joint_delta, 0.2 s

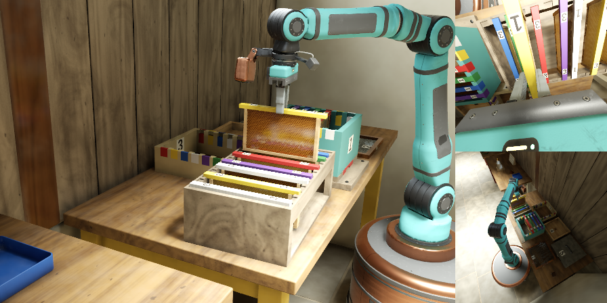R joints -33 8 83 0 89 52, 630 370 291, 0 0 -100, 32 95 0, 19. Camera 674 1708 609, 7 -94 -32, -100 -9 3

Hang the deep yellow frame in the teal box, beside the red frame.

R506494443500564454481
